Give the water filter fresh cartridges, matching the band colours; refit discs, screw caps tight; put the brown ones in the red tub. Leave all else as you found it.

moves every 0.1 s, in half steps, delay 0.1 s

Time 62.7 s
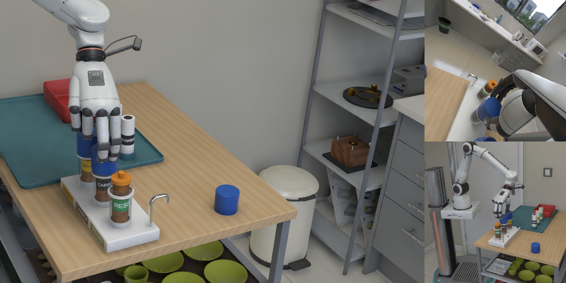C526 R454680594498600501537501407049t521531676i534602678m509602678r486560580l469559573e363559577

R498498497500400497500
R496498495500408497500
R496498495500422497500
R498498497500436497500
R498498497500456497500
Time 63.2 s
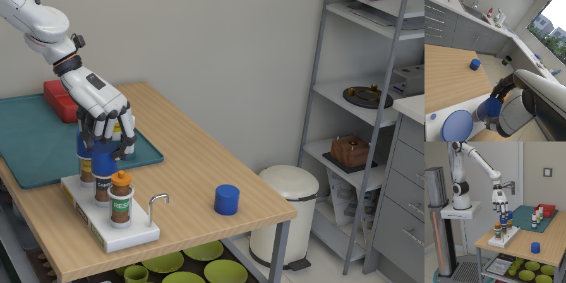C526 R453680594498600499596501471049t521531676i534602678m509602678r485561579l469559572e344554565

hold
Rt502533491
R499498496502500499500
hold
hold
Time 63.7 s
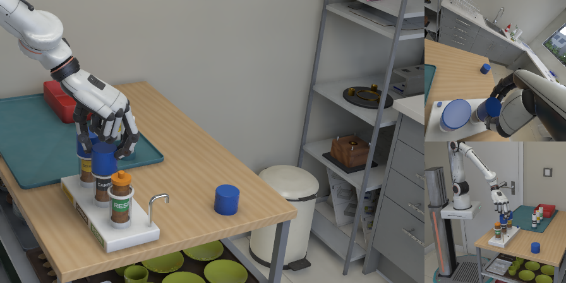C526 R453680594499600499600501491050t521531676i534602678m509602678r485561579l469559572e342554563

Rt502532492i498484497m500485496
Rt501515497i499492499m500493498
R498498497502502499500t500499500i499500500m500499500
Ri500501500m500501500
R498500497500506500500t500498500i500501500m500501500
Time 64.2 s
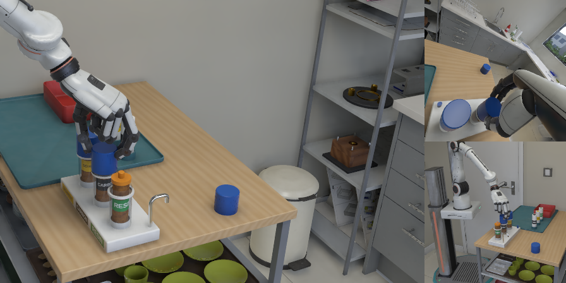C526 R453680594499600500600501491051t521531676i534603678m509603678r485561579l469559572e341554563

R499500498500530500500t500498500i500502500m500502500
R500498500500558500500t500497500i500503500m500503500
R500498500500578500500t500493500i499507500m500506500r500500504l500500503
R501498502500590500500t500495500m500504500r500499506l500499505
R500500503500596500500i499502500r500497510l502496506
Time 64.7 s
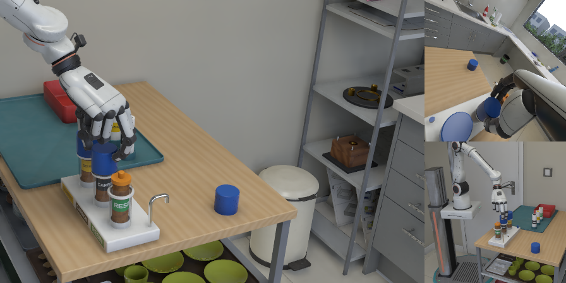C526 R453679594499600500588501453061t521526676i534608678m509608678r485561580l469559573e346555566

R500500503498602501500r500498506l501497507
R500500503500604503500r500500504l500500504
R500502503501602504500r500500503l500501504
R500502500501604504500r500500503l501500502
R500502500500604503500l501499503
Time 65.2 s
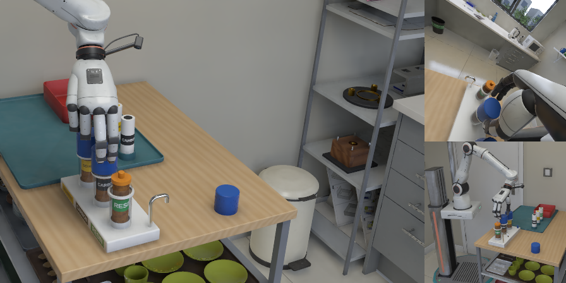C526 R454679594501600501512501401066t521523676i533610678m509610678r486559590l469557582e367562580

R500502500501604502500r500499502l501499501
R500502500502604503500l501499501
R502502499502604503500r500499501
R500502497504602502500
R498502497504602499500
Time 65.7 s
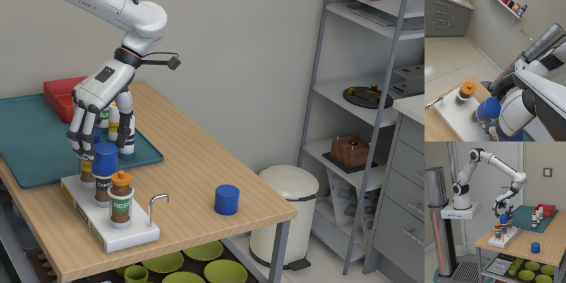C526 R454679595500600499423500436066t521523676i533610678m509610678r486558593l470555585e388574583

R499500496503604500500
R500500497504598502500
R499500498504590499500
R499498498504558499500
R497496500504522499500
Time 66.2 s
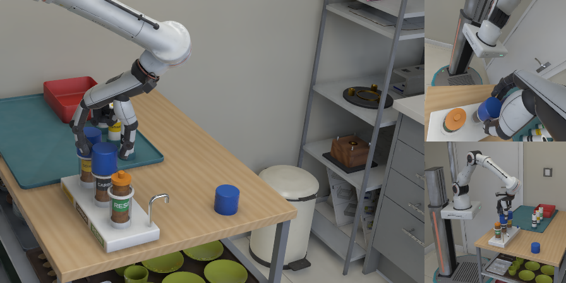C526 R454680594500600498403500525066t521523676i533610678m509610678r486558593l470555585e394576573

hold
hold
R499498498t500502500i500498500m500498500
Rt500507500i500492500m500492500
Rt500512500i500488500m500489500
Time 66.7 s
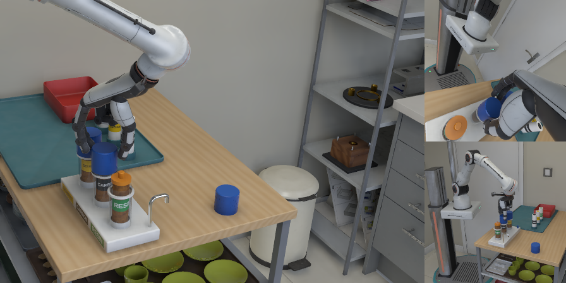C526 R454680594500600500406500535065t521523676i533610678m509610678r486558593l470555585e393575571

R497498500502492499500t500509499i500496499m500496499r500500499l500501499
R497498500502464499500t501518497i499492498m499492497r500500496l500501497
R500498500499434498500t502531492i498486496m499486494l501501496
R498498501497416500500t502533491i498484497m499484495r500500496l501501496
R497498502497406500500t502535490i499481496m500482494r500500496l501501496
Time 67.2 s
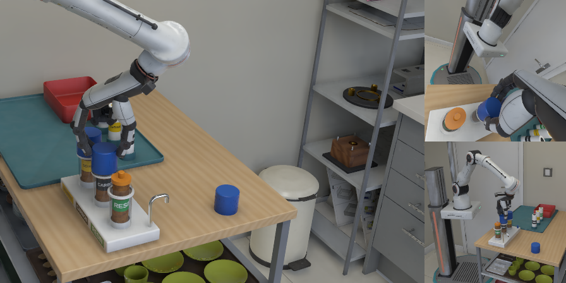C526 R454680594501600502400501509051t522531676i533603678m508603678r486558590l470556582e393576574

R497498502497404500500m500482495r500501496
R496496501497404500500r500501496l500501497
R496496501496404498500r500501496l500501497
R497498500496404498500
R497496500497404500500r500501496l500501497
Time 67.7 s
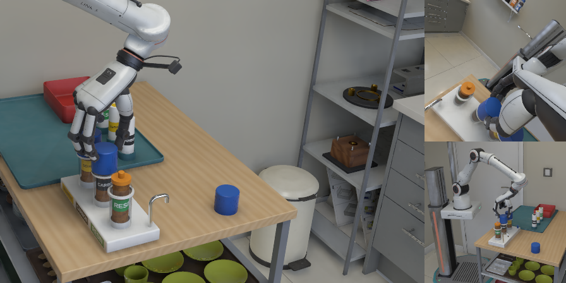C526 R454680594500600502432501427050t522531676i534602678m509603678r486558584l470558576e386572583

R497496500497404500500
R497496500496402498500
R497496500498402497500r499502498l500501498
R496496498499404498500
R498496497499406498500
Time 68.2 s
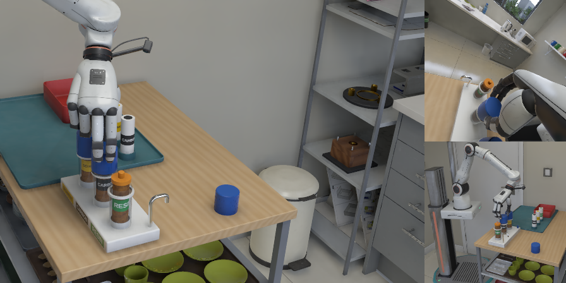C526 R454680594499600501519501402050t522531676i534602678m509603678r486560580l469559573e367561580

R498496497499404498500
R498496497500404497500
R498496497500408497500
R496498495500412497500
R495498497500426497500
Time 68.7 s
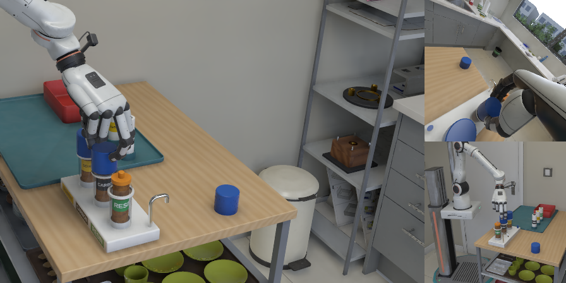C526 R454679594498600499589502454050t522531676i534602678m509602678r485561579l468560572e347555567

R498498497500444497500
R498498497502470499500
R498498497503490498500
hold
hold
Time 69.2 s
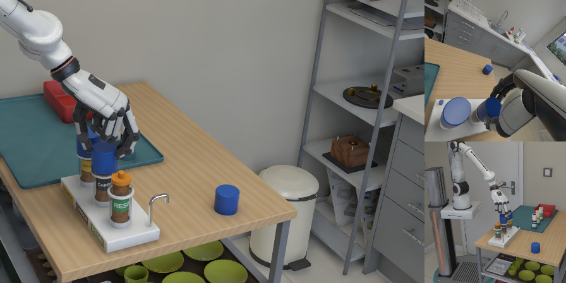C526 R453679594499600499600501496050t522531676i534603678m509603678r485561579l468560572e341554563

R499498498500502500500t501526494i498486497m500487496
Rt500509498i499495499m500495499
Rt500499500i500501500m500501500
R498498497500506500500t500499500i500501500
R499498498500524500500t500499500i500502500m500502500
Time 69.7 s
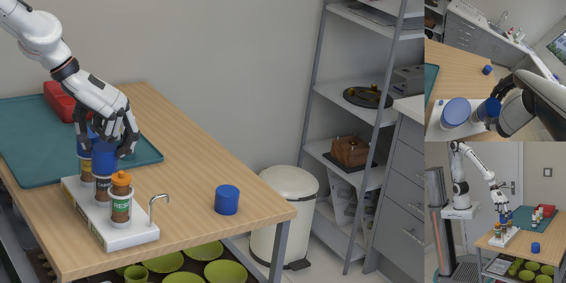C526 R453679594499600499600501496053t522530676i534604678m509604678r485561579l468560572e341554563

R499498498502544499500t500498500i500502500m500502500
R500498500502566499500t500494500i500505500m500505500r500499502l500499502
R501498502500582500500t500493500i500505500
R501498504498590501500t499495500i499504500r500497508l501497507
R500500503498594501500i499501500r500498506l502496506
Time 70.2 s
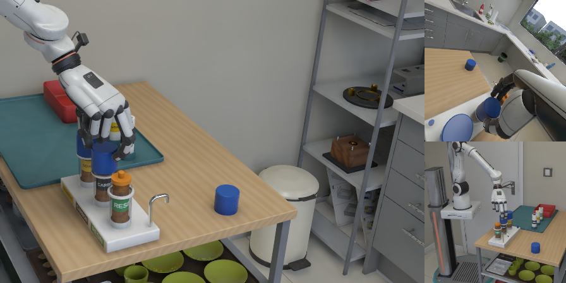C526 R453679594500600501586501449064t522524676i535609678m509610678r486560581l468559573e347555567

R501502502500596503500l501498507
R501502502500596503500r500500503l500501504
R498502501500596503500r500500503l500501504
R498502501500594503500t500501500r500500503
R500502500501594504500r500500503
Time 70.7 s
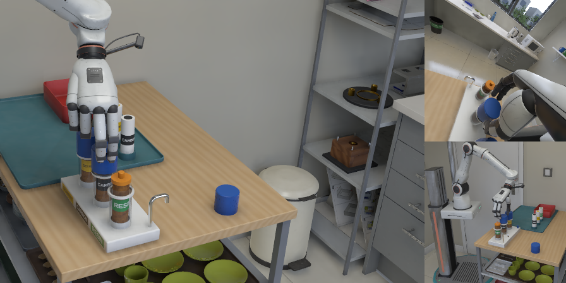C526 R454678594501600500511500401067t521522676i534610678m509610678r486558589l469557582e367562580

R500502500502596503500r500500503l501499501
R500502500502596503500
R499502498502598503500r500499502l501499501
R500502497503596500500
R500502497503596500500
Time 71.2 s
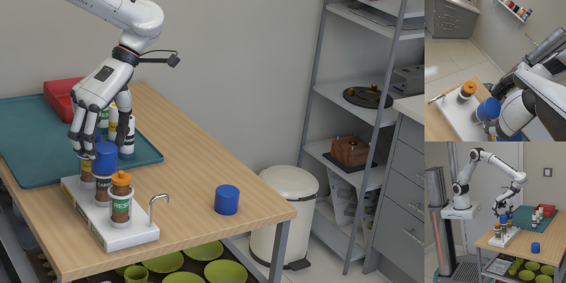C526 R454679595500600500428500431066t521523676i534610678m509610678r486557593l469555584e387573583

R499500498504596502500
R500500497503594500500
R499500496504588499500
R498498497504580499500
R497496500504548499500
